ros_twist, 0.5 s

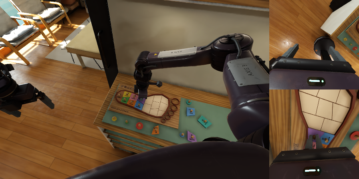R 489 -174 45, 0 0 -100, -96 26 0, 10. L 435 288 255, 0 0 -100, 0 -100 0, 110. Base. Camera 126 -20 681, 56 -17 -81, -29 -96 0

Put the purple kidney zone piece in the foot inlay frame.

right_twist: {linear: {x: 0.000, y: 0.000, z: -0.006}, angular: {x: 0.00, y: 0.00, z: 0.00}}
right_gripper: {position: 0.025}
left_twist: {linear: {x: 0.000, y: 0.000, z: 0.000}, angular: {x: 0.00, y: 0.00, z: 0.00}}
left_gripper: {position: 0.110}
cmd_vel: {linear: {x: 0.000, y: 0.000}, angular: {z: 0.000}}
